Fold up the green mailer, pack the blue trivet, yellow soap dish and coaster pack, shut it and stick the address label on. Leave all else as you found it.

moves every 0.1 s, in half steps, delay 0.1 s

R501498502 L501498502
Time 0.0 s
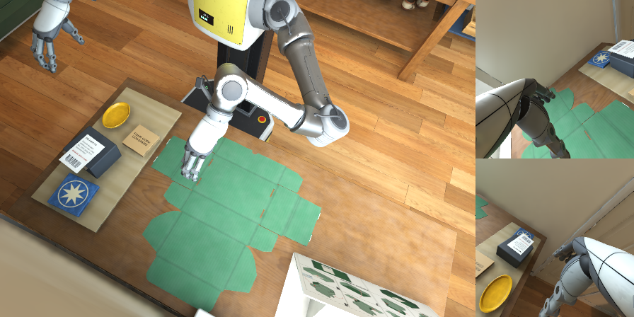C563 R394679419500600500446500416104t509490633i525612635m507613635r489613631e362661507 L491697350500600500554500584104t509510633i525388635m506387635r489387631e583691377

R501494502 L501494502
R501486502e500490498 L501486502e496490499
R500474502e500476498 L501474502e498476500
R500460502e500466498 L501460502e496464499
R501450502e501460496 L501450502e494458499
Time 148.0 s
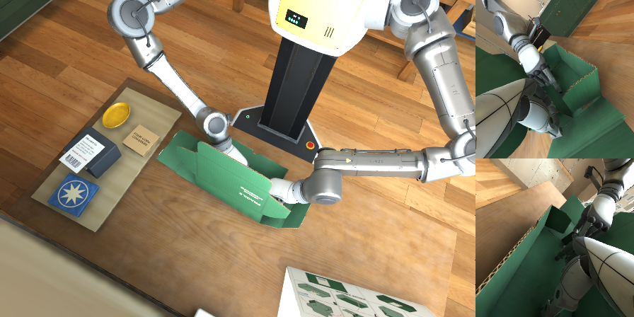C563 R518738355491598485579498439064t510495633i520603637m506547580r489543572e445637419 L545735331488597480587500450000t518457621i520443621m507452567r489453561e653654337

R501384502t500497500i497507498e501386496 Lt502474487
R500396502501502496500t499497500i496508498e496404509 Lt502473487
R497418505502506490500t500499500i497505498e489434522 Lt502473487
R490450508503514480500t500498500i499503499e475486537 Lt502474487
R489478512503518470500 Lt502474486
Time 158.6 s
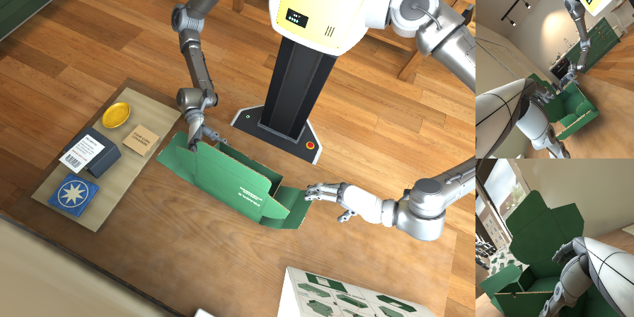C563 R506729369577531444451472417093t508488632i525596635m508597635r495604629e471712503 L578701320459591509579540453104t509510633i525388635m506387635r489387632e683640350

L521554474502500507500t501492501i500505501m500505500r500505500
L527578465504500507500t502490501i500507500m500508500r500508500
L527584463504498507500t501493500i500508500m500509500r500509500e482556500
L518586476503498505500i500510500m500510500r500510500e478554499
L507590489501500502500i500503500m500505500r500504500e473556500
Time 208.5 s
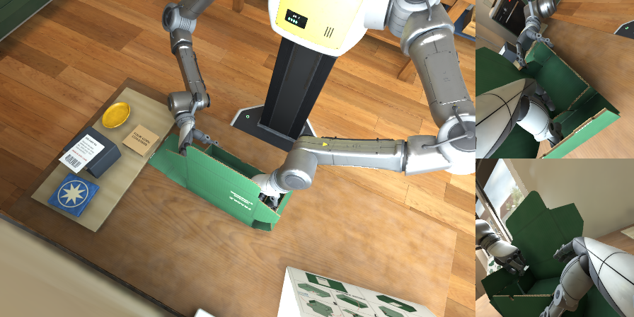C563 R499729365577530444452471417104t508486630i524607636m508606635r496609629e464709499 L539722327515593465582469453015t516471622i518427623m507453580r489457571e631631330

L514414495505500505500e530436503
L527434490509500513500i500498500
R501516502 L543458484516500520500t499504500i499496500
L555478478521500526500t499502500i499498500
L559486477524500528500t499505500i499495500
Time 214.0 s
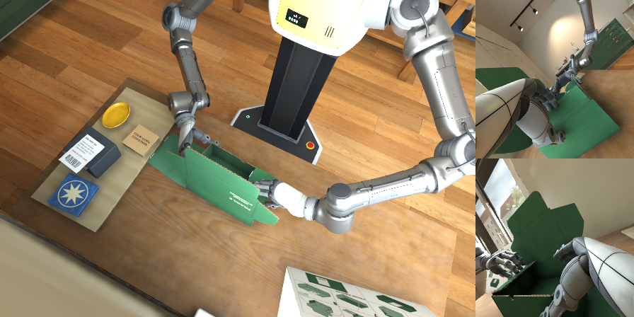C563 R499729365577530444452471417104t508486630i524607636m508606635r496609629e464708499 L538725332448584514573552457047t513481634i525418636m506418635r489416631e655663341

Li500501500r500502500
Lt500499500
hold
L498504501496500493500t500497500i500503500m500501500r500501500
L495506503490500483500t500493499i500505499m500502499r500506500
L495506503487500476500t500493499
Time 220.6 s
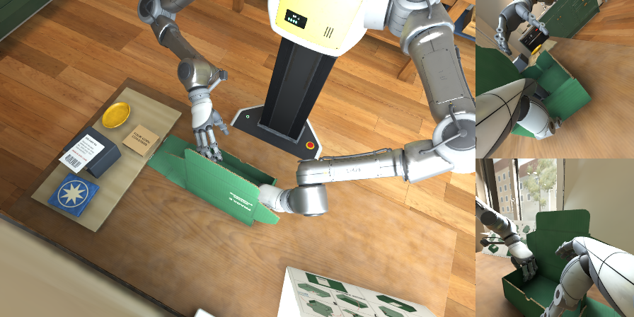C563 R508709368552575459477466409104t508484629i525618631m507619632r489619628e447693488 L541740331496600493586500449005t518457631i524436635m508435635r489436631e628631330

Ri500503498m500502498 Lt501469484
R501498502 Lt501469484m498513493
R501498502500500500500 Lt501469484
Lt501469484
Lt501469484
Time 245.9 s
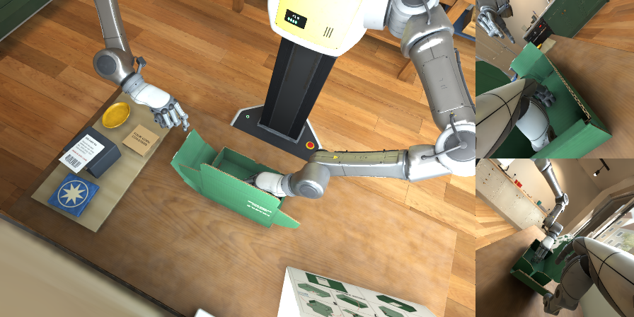C563 R471701377529591469582460459042t512511631i516592632m507547580r489543571e426614468 L541743341493599488589501455078t511495634i523398635m507403635r489402631e637642331

Rt500499500i500501501m500500501
Rt499495502i502506503m499501512r500499505
Rt498488503i504513504m498510534r499502528
Rt497483502i506517502m499540550r498523552
Rt497484500i506510501m500556542r497562553
Ri505507499m501548520r500562532
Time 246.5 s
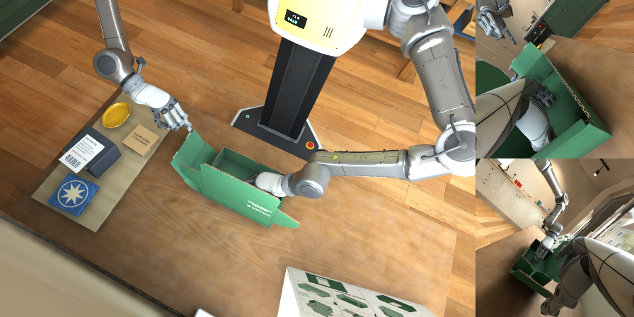C563 R471701377529591469582460459086t509493634i522610636m505581632r487565624e426614468 L541743341493599488589501455078t511495634i523398635m507403635r489402631e637642331

Rm501527502r501546508
Rm501514499r502520498
hold
hold
R480534499499498496500t501506501i500497500m500494500r500496500
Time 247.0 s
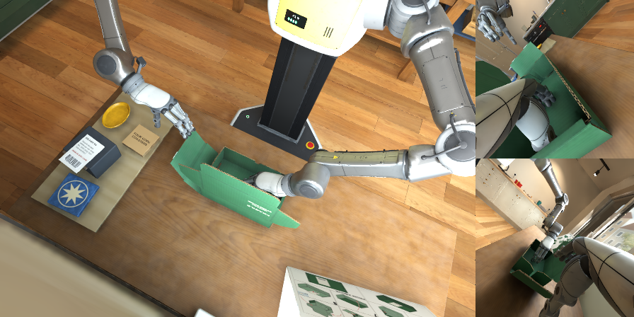C563 R471701377529591469582460459104t509489633i525612635m507612635r489613631e426614468 L541743341493599488589501455078t511495634i523398635m507403635r489402631e637642331

R459570498498498493500t501509501i500494500m500492500r500492500
R453588499496498491500t502511501i500492500m500490500r500490500
R459588498496498493500t502510500i500493499m500491500r500490500
R478590499t501505500i500493499m500495500r500494500
R499584494t501503500i500496500m500495500r500494500e507560463
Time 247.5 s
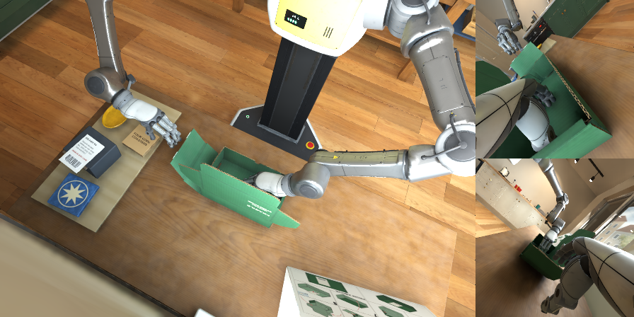C563 R461722376536587468580453462080t511504634i525600635m506599635r489600631e425631462 L541743341493599488589501455078t511495634i523398635m507403635r489402631e637642331

R533536481t501503500i500495500m500496500r500496500
R563482470t500505500i500498500m500498500r500496500
R576454465t501520499i499490500m500495500
R578452465501500502500t502527498i499485500m500492500r500498500
R577462463t502532495i499481499m500488499
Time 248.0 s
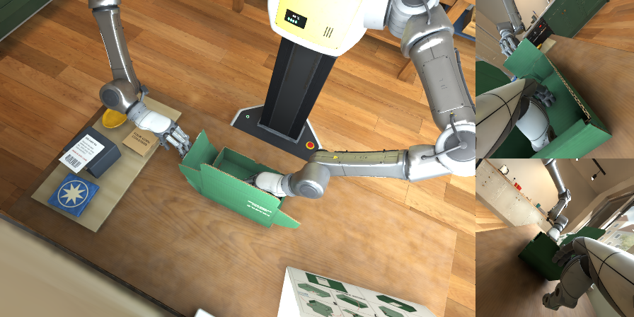C563 R473722370535588468580454462061t513515634i524592636m506594635r489595631e426632457 L541743341493599488589501455078t511495634i523398635m507403635r489402631e637642331

R577478463500500502500t498489500i501504500m500500501r500498500
R574490464500500502500m500505500
R570498467t497486502i501502500m500498501r500489500
R565506468501500502500t499497500i500498500m500497500r500494500
R560514471t500497500i500501500m500501500r500500501e516524461
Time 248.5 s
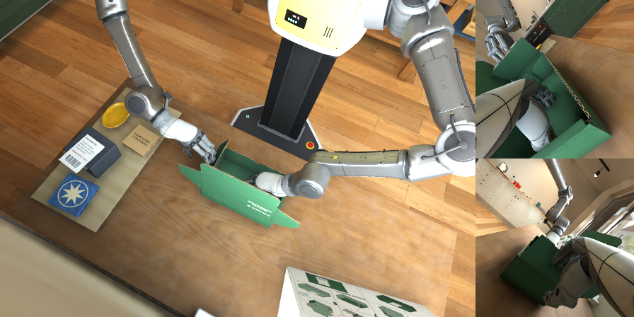C563 R494718360534589469581456461053t513516634i525585635m506586636r489587631e429634448 L541743341493599488589501455078t511495634i523398635m507403635r489402631e637642331

R546518480498500500500i500507500r500505500e513530470
R528520488497500495500t500499500i500504500m500500499r499500500
R516524494495502488500t500502500m500497500r500497500
R514524493492502484500i500499500m500499500r500499500
R512522495t501505500i500495500m500497500r500497500
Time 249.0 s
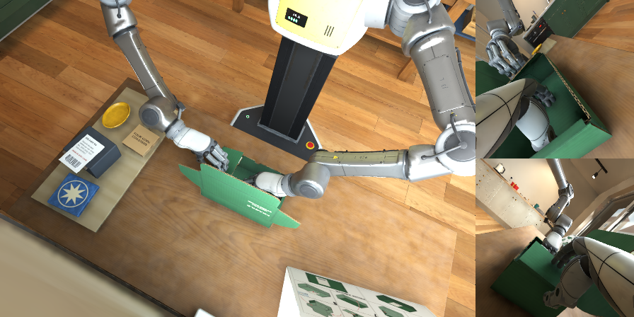C563 R502723357540585466577449462058t513514634i525588635m506588635r489588632e431644445 L541743341493599488589501455078t511495634i523398635m507403635r489402631e637642331

R512516495t501505500m500495500r500495500
Ri500495500m500495500
Rt500499500i500499500m500499500r500496500
Rt500507500i500496500m500499500r500496500
Rt500508499r500499500
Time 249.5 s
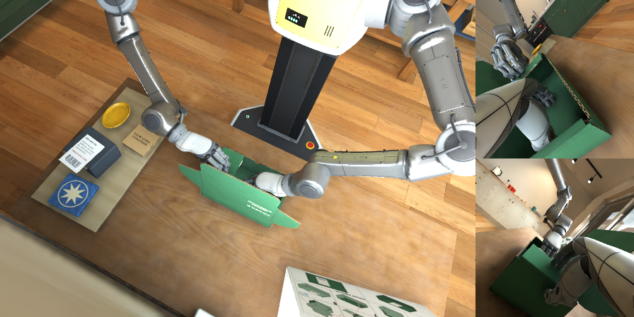C563 R503725356541584465577447463050t513517634i525584635m506584635r489583632e432647445 L541743341493599488589501455078t511495634i523398635m507403635r489402631e637642331

R502502499501500502500t500508499i500495500r500497500
R504504499505500512500t500507499i500495500m500498500r500497500
R509504498509500521500t500506499i500495499r500496500
R509506496512500526500t500506499i500495499m500498499
R509508496512500526500t500506499i500495499r500498500
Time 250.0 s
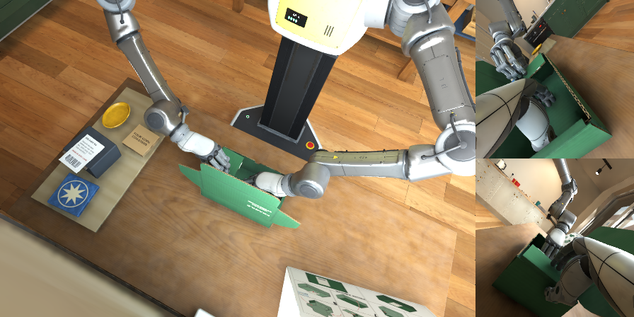C563 R503726356530591470582459460043t514522634i525582635m506581635r489578631e433641441 L541743341493599488589501455078t511495634i523398635m507403635r489402631e637642331

R507516498514500528500t500506500m500499500
R506522499515498530500t500506500
R504518499514498528500t500505500m500499501
R504514499512500526500t500506499i500497500m500498500r500498500
R502514499511500523500t500506499m500497500
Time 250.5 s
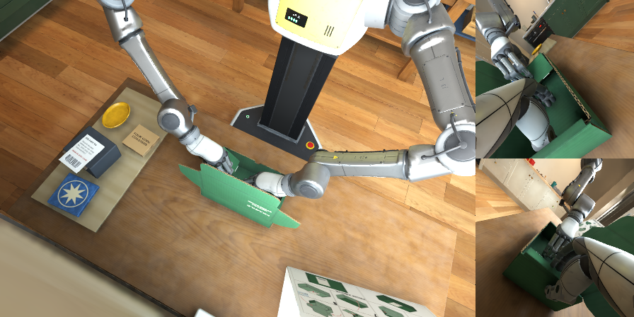C563 R503730356509598480589483457038t514525634i525578635m506580635r489576631e436632431 L541743341493599488589501455078t511495634i523398635m507403635r489402631e637642331

R502514499511500521500t500505499i500497500r500498500
R502516500510500519500t499505499m500498500r500498500
R500518502508500516500t499506499i500497500m500498500r500498500
R493514504506500508500t499506499i500497500m500498500
R487510503504500499500t499507499i500496500m500498500r500499500
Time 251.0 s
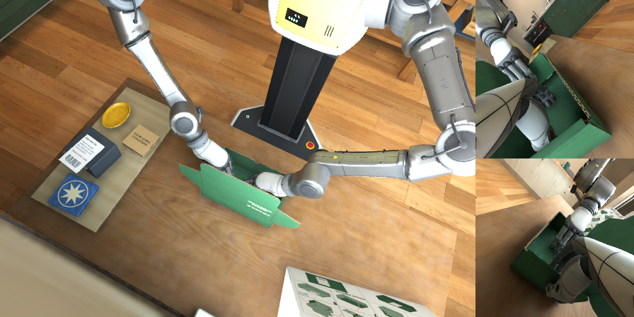C563 R502734357493599489590501456029t515530633i525575635m506576635r489573631e444623420 L541743341493599488589501455078t511494634i523398635m507403635r489402631e637642331

R489510502503500497500t499507499i500495500m500497500r500498500
R492510500503500497500t499501500i500496500m500498500r500498500
R496514501504500499500r500498500
R496518501504500499500t499499500
R496524499t499500500
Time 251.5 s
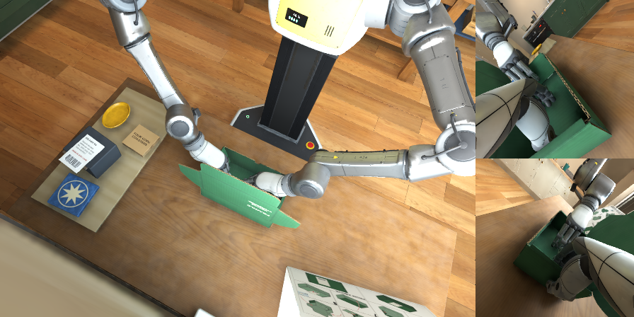C563 R501737357497600491590499457024t516534633i525574635m506574635r489571632e445624419 L541743341493599487589501455077t511494634i523398635m507403635r489402631e637642331

R496526501t499501500
R497520503t499502500i499496499r500498499
Rt500505499i499494499m500497499
Rt500506499i499493499m500496499
Rt500506498r500499500
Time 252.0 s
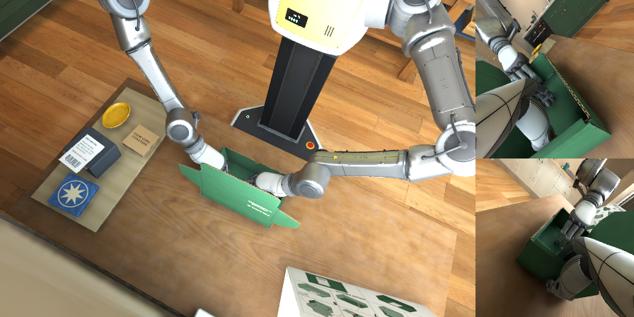C563 R501740357497600492590499457021t516536633i524573635m506573635r489571631e445626419 L541743341493599487589501455077t511494634i523398635m507403635r489402631e637642331

Rt500507498i500492498m500496499
Rt500508498i500491498m500496499r500498500
Rt500509498m500496499
R498502500t500509497i499491498m500495499r500497499
Rt500511497i499490498
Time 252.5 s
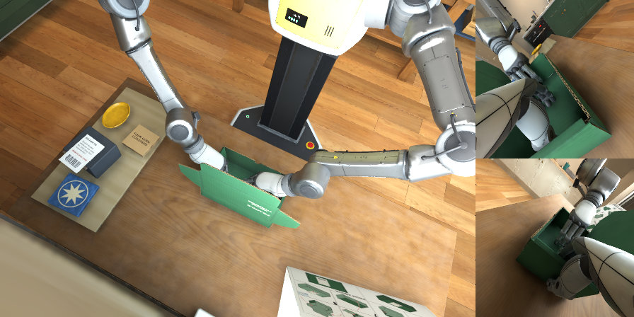C563 R501740357496600492590500457017t517538632i525571635m506571635r489570631e445626419 L541743341493599488589501455077t511494634i523398635m507403635r489402631e637642331

Rt500512496i499489497m500495499
Rt500513496i499489497m500495499
Rt500514495i498488496m500494498
Rt500515495i498487496
Rt500516494m500494498r500498500
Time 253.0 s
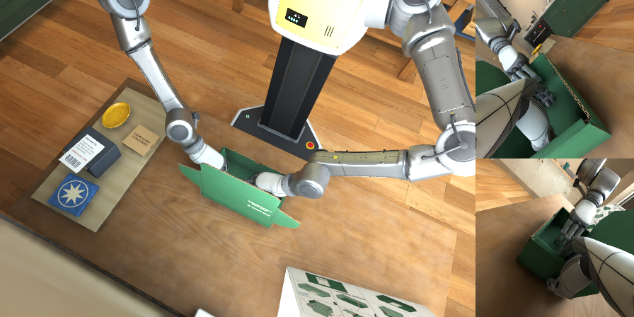C563 R501740357496600492590500457015t517539632i525570635m507570635r489569631e445626419 L541743341493599488589501455078t511494634i523398635m507403635r489402631e637642331

Rt501517494i499487496m500493498
Rt501518493i499486496r500497500
Rt501519493i498486496r500496499
Rt501520492i498485495m499493497
Rt501522492i498484495m499492497r500496499
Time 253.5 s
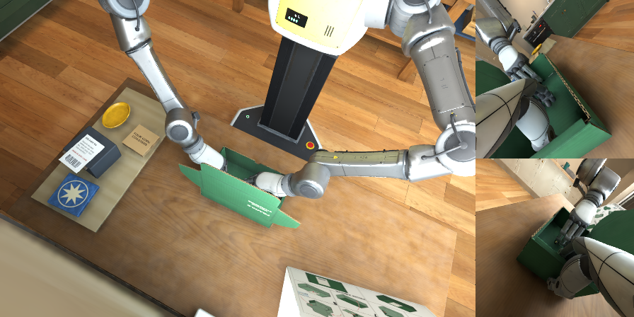C563 R500740357496600492590500457013t517539632i525568635m507569635r489568631e445626419 L541743341493599488589501455078t511494634i523398635m507403635r489402631e637642331

Rt501523491
Rt501524490i498483494m500492497
Rt501525490i498483494m500492497r500496499
Rt501525489i498482493
Rt501526488m499492497r500496499
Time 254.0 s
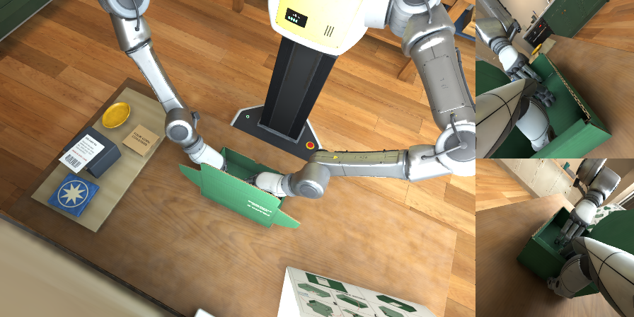C563 R500740357496600492590500457010t517540632i525567635m507567635r489567631e445626419 L541743341493599488589501455078t511495634i523398635m507403635r489402631e637642331

Rt502527488i497482493m499491497r500495499
Rt502528487i497481493
Rt502529486i497481492m500491496r500495498
Rt502530486i497481492r500494498 L508512502
Rt502530485i496481492 L505472503
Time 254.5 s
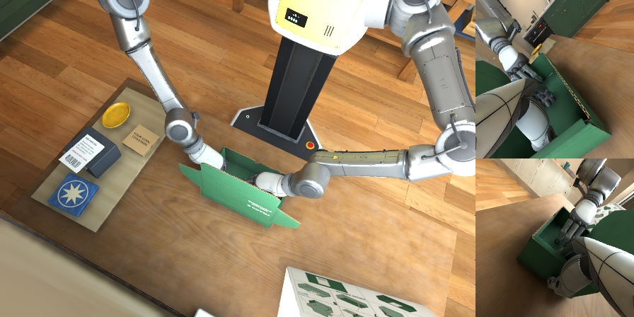C563 R500740357496600492590500457008t517541632i526566635m506566635r489566631e445626419 L541743341493599488589501455077t511494634i523398635m507403635r489402631e637642331

Rt502531485i496480492m500491496 L503426505
Rt502531484i497477490m500489495r500494498 L496392507498498500500t500502500i501502500m500499500
Rt501526488i498477491m500490496 L497392514500496500500
R501498504500500500500t499518492i499481492m499492497r500497499 L498412518501492506500t500501500i500501500
Rt499517492 L499436520501486513500
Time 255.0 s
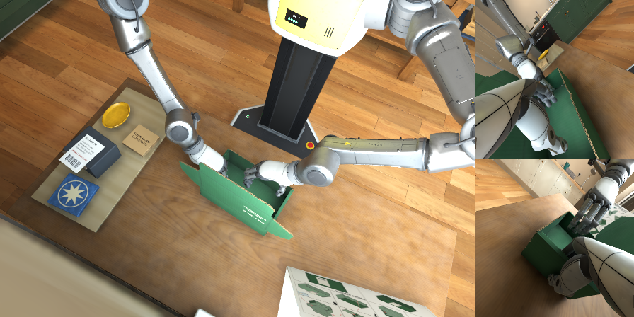C563 R501740357496600492590500457004t518545631i524566635m507565634r488563630e445626419 L541722342493599487590501457077t511496634i525402635m507402635r489402631e641628331

Rt499518492 L503462521502478519500
Rt499521491i497480492 L505478522503472523500
Rt500525488i497479491m500492496r501497499 L505484524502470525500
Rt499523489 L504484528500470527500
Rt498519492i498482493m500493497 L504486528500472527500
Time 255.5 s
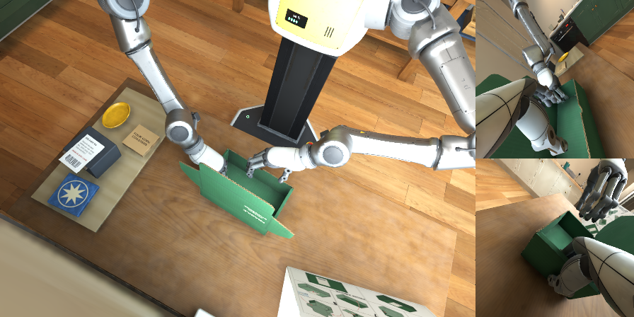C563 R501740357496600492590500457004t518545631i525566635m506564634r489563630e445626418 L541713348477596485596520481077t511496634i525402635m507402635r489402631e661650339

Rt498518492 L502486527500470527500
Rt498518492 L502486525500470527500
Rt497518492 L503488523500472525500
Rt497518492 L502494517500484516500
Rt497518492 L500498508
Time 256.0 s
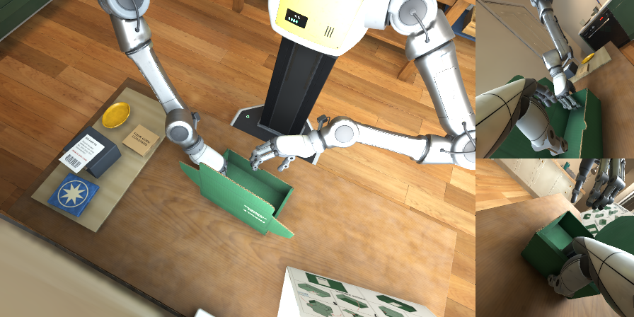C563 R501740357496600492590500457004t518545631i524566635m506564635r489563630e445626418 L541710353462590479592539503077t511496634i525402635m507402635r489402631e670672352

Rt497518493
Rt497518493
Rt497518492
Rt497520492i498481493m500492497
Rt497520492 L499498504
Rt497520491
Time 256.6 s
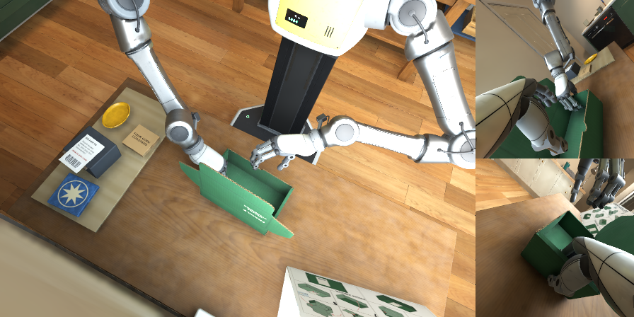C563 R501740357496600492590500457004t518544632i525565635m507564635r489562630e445626418 L541710354461590478591540503077t511496634i525402635m507402635r489402631e670676354

Rt496520491
Rt496520491
Rt496520491
Rt496520491i497481492
Rt496519491 Lt501496501i500495499m500499501
Rt496519491r500498500 Lt505471502i501480495m500490500r500494500
Rt496519492 Lt510440495i502464487m499469499r498480498
Rt495519492 Lt516417476i503454475m498447485r495457487
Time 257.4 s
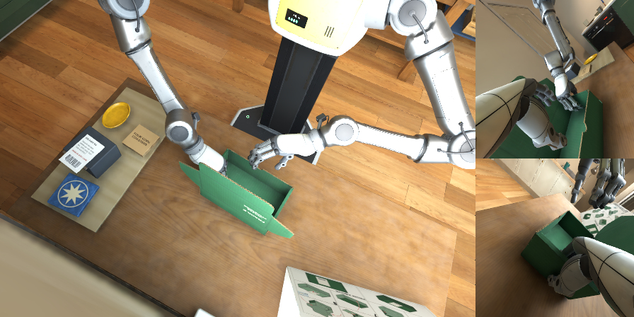C563 R501740357496600492590500457004t518544632i523565635m507564635r489562631e445626418 L541710354461590478591540503071t513481636i526390633m507396636r489398631e670676354

Rt495519492r500497499 Lt515428466i503465476m498446476r493453478
Rt495520491i499480492 Lt509457473i502480484m499470482r494466479
Rt495520491 Lt504484487i501492492m500489491r497489492
Rt495520491 Lt501495495i498502502m500499499
Rt495520491i497481492 Lt499505500i492527522m499520513r501512510
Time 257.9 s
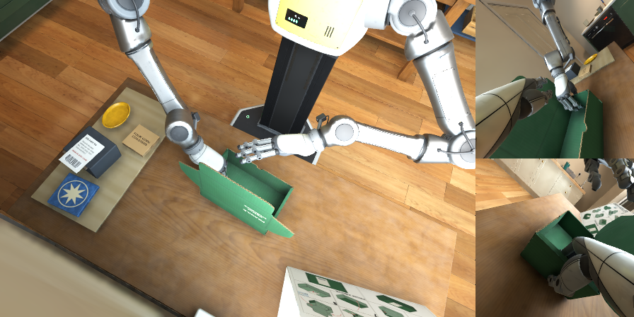C563 R501740357496600492590500457004t518544632i526564635m507563635r489562631e445626418 L541710354461590478591540503040t529400606i529346606m505339615r481348610e670676354

Rt495520491 Lt497521497i489563532m499578517r503560518
Rt495520491 Lt494542489i492588524m501608481r506599490
Rt495520491 Lt494548483i497570508m503586451r507590455
Rt495520491 Lt496532483i501546497m503538450r501547447
Rt494520491 L500498502i502521496r500511467
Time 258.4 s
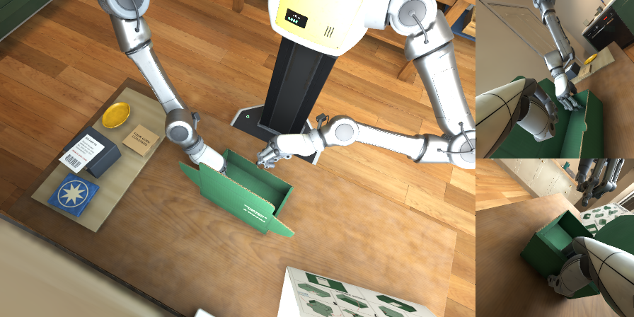C563 R501740357496600492590500457004t518544632i525564635m507563635r489562631e445626418 L541710354461590478591540503000t523445596i517435638m506451593r488454593e670676354

Rt494520491 Lt500502498i501507498m500501494r501501488
Rt494520491 Lt500502499r501500494
R501498502500498500500t494519492 L479504518498496501500t500501498
R500498502500492500500t494519492i497482492 L447512539493492504500t500501498e436570509
R500498502500488500500t494519492 L423518554490490506500
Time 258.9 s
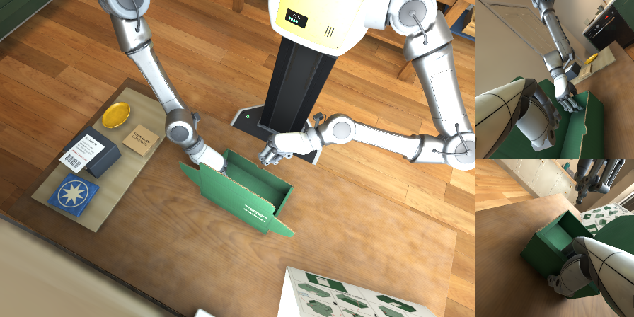C563 R501740357496600492591500459004t518544632i525564635m507563635r489562631e446626418 L536711357461589475591542505000t522453587i519449634m507453581r489457571e664682355

R497498503500488500500t493516494i497483493 L416518558488490505500
R499498504500490500500t494509497i498488495m500496498r499499500 L417522556490490506500
Rt494508497i498489496m500497498 L420524551490492506500
Rt495509497i498490496 L429534537493494504500e423552537
Rt494510497r500499500 L444544519
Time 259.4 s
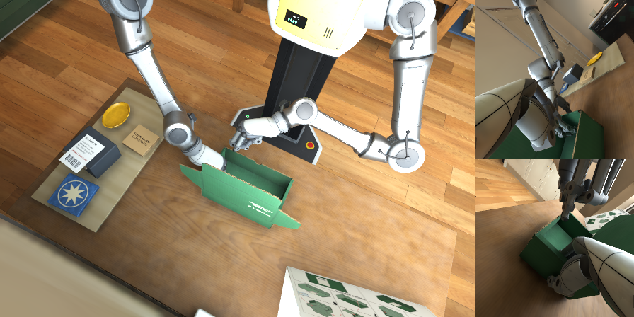C563 R500740357497600492594500465005t517542632i525564635m507563634r488562631e447624416 L514718369459584465588546508000t522453587i519450634m507453581r489457571e640704365

Rt495509497m500498499 L466542506
Rt495509497 L490536500
R502500500t495509497 L503528497
R502504500t495509497i499491497 L509528496
R502506500t495509497r500498499 L508536492
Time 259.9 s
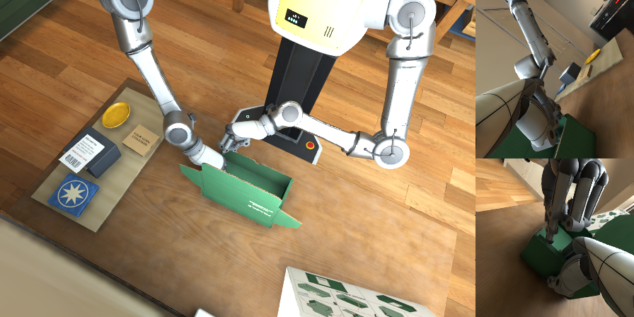C563 R500740357497600492594500465005t517542633i524563635m507563634r489561631e448624415 L510724370458583464587548508000t522453587i518446635m507453581r489457571e638707370

R500508500t495511496 L507544489i500501500
Rt495513496i499491497 L505546489
Rt495515494i499490496 Li501506499
Rt495517494m500498500 Li501507498
Rt496516494 L498538481i501509498
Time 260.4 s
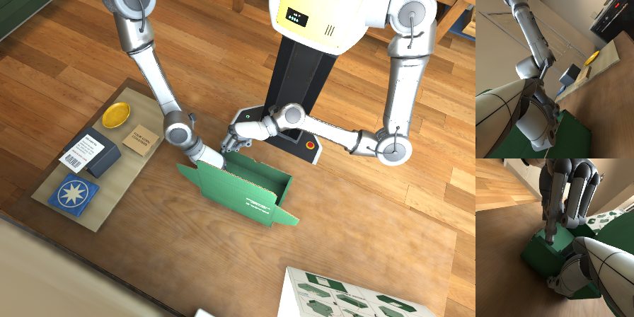C563 R500741357497600492594500465005t517541633i525562635m507562634r489560631e448625415 L511726371455582465586550507000t522453587i517438637m507453581r489457571e640708372

Rt498508498i499495499m500499500 Li501510498
Rt500499500i499500500m500500499r500501500 Li502511497
Ri500501500m500501499 Li502513496
Rt500499500m500502500 Li503517495
Ri500501500r500502500 Li503519494
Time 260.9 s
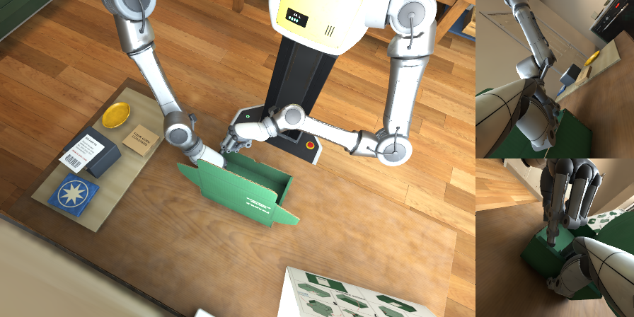C563 R501741357497600492594500465008t517539634i524563635m507562633r488561631e448625415 L511726370455582465586550507000t522453587i517436638m507453581r489457571e640709372

Rt500499500i500502500m500503501r500502500 Li504522493
Rt499495499i500506500m500506500r500506500 Li504523493
Rt499492500m500506500r500509500 Li504524492
Ri500505501m500505501r500508501 Li504525491
Rt499496501 Li504525491
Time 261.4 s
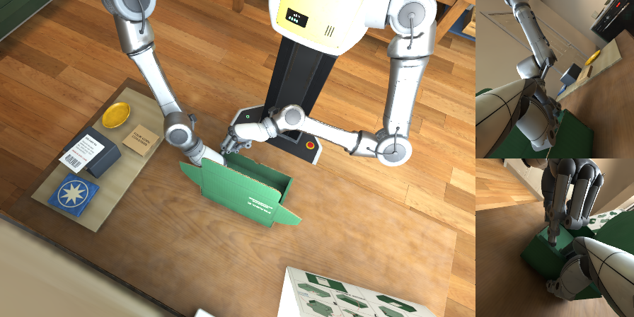C563 R501741357497600492594500465020t516533633i524569635m507569634r488569631e448625415 L511726370455582465586551507000t522453587i517438637m507453581r489457571e640709372

R500500500
Li504527490
Ri500501500 Li502530488
Li503530487
Li506530486
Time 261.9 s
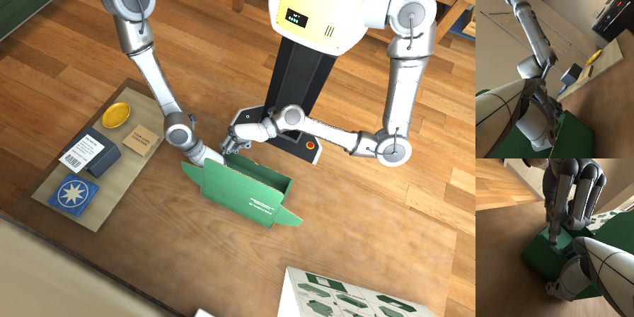C563 R501741357497600492594500465025t515530634i524571636m507571635r488572632e448625415 L511725369455582464586551507000t522453587i517441636m507453581r489457571e640709372

Li506531486
R499474498500504500500t499496500i500503500m499504500r500504500 L501536496i506530486
R501434494502510499500t500498500i500502500m499502500r500502500 L499530498i507531485
R503406495502512499500t499497500i500503500m500503500r500503500 L498524500i507532485
R503404497502514499500t500499500 L500518500i507532484
R493430504502510499500t499497500i500503500m500503500r500503500 L501518502i507532483
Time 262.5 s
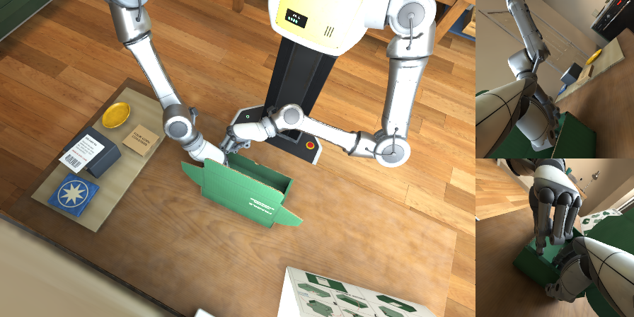C563 R501730356497600493592500460030t515528634i524574636m506573635r488574632e447615417 L510725369456582464586550508000t522453587i518445636m507453581r489457571e639708371

R482466516t500498500 L505518503i507529484
R474490523504502499500t500497500i500502500m500503500r500503500
R472500524t499495500i500505500m500505500r500505500 Li506526485
R480510516t499492500i500508500m500508500r500508500 Li506524486
R489524510t499492500i500508500m500508500r500508500 Li505523487
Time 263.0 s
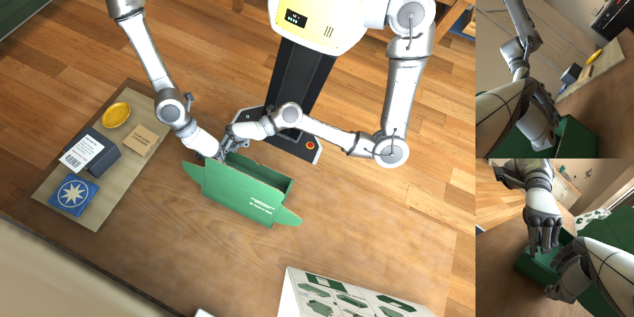C563 R495721360498600495589500455040t514523634i524579636m506579635r488580632e445606423 L509724369457583464587549508000t522453587i519452633m507453581r489457571e637708370

R497528503t499494500 L509502506
R502528500 L515470516i505522488e497484479
R501532502 L530450505504500499500t500499500i503513492e514472468
R500540502m500503501 L551452485508502500500i499496502
R500542502503500505500i501504501m500505502 L568466467510502500500i499493504
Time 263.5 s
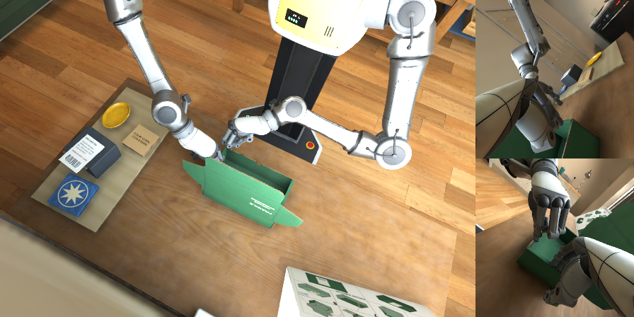C563 R495724361500600494589497455051t513516634i524583635m506582634r488586632e443611423 L514717371458584466588547509000t522455587i521463628m507453581r489457571e642703365

R497542503 L574470456510502500500i498491504
Ri501506502m501508503 L575474454512502501500i499493503
Ri501507502m501509504 L575476454512502501500
Ri501508502m500510504 L555482466508500500500i499494502e567448485
Ri501509502m500511504 L525490483i499497501
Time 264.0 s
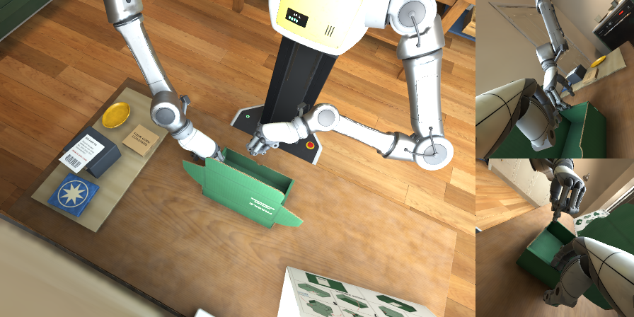C563 R495725360502600493589495455050t513515634i525582634m507581633r488586632e443612424 L534710361457587475587547512000t522453587i519452633m507453581r489457571e664689360

Rm500512505
Ri501510503m500513505 Li500501500
Ri501511502m500514505 Li500501500
Ri501511502m500514505 Li500499500
Rm500514505 L500502498
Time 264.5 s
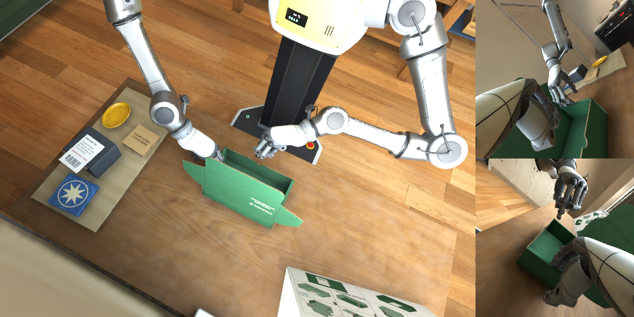C563 R495725361502600493589495456053t513515634i525587636m507583633r488586632e442612424 L535709360457587476587547513000t522453587i519450634m507453581r489457571e664688360

Ri500501500m500515507 L499502494
Ri499494499
Ri499493499 Li500498501
L498502500
Rm499516508
